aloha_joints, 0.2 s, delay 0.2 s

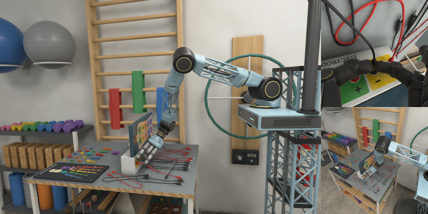R joints -14 65 -30 110 -55 -54 -15, 780 -12 867, 54 36 -76, 0 91 42, 4, tips 0 -15 159, 30 94 177, 0 12 161, -30 95 176. Torso joints 666. Camera 542 1211 1394, 10 -98 -15, -99 -10 -4
[-0.248, 1.142, -0.527, 1.915, -0.959, -0.939, -0.258, 0.03, 0.000, -0.015, 0.159, 0.030, 0.094, 0.177, 0.000, 0.012, 0.161, -0.030, 0.095, 0.176, 0.666]

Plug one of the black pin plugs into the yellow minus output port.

[-0.248, 1.143, -0.526, 1.909, -0.960, -0.936, -0.255, 0.00, 0.000, -0.005, 0.152, 0.030, 0.094, 0.177, 0.000, -0.004, 0.152, -0.030, 0.094, 0.176, 0.666]
